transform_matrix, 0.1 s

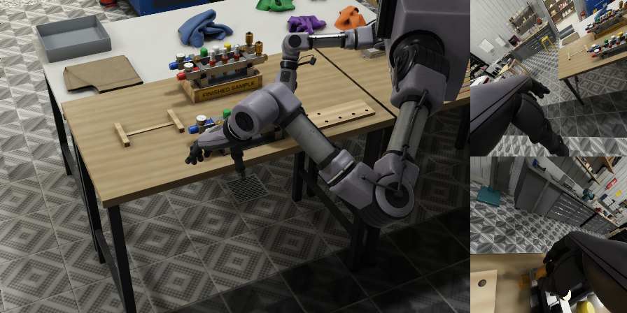R 340 -385 112, 0 0 -100, 15 99 0, 26, tips 16 25 125, 22 66 125, 5 66 125, -11 40 66, -27 37 59. L 480 400 458, 0 0 -100, -82 57 0, 96, tips 15 12 123, 26 -105 124, 5 -106 125, -16 -106 122, -40 -102 103. Base. Camera 334 1490 1335, 8 -79 -61, -99 -10 -1
right matrix: -0.988 0.152 -0.002 0.340 0.152 0.988 -0.004 -0.385 0.001 -0.004 -1.000 0.112; gripper: 0.026; thumb: 0.016 0.025 0.125; index: 0.022 0.066 0.125; middle: 0.005 0.066 0.125; ring: -0.011 0.040 0.066; little: -0.027 0.037 0.059
left matrix: -0.573 -0.819 -0.002 0.480 -0.819 0.573 -0.003 0.400 0.003 0.000 -1.000 0.458; gripper: 0.096; thumb: 0.015 0.012 0.123; index: 0.026 -0.105 0.124; middle: 0.005 -0.106 0.125; ring: -0.016 -0.106 0.122; little: -0.040 -0.102 0.103
base: 0.000 0.000 0.000

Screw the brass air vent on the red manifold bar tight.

right gripper: 0.010; thumb: 0.016 0.039 0.121; index: 0.022 0.060 0.123; middle: 0.005 0.058 0.122; ring: -0.011 0.040 0.063; little: -0.027 0.037 0.056
left matrix: -0.573 -0.820 -0.002 0.480 -0.820 0.573 -0.003 0.400 0.004 0.000 -1.000 0.458
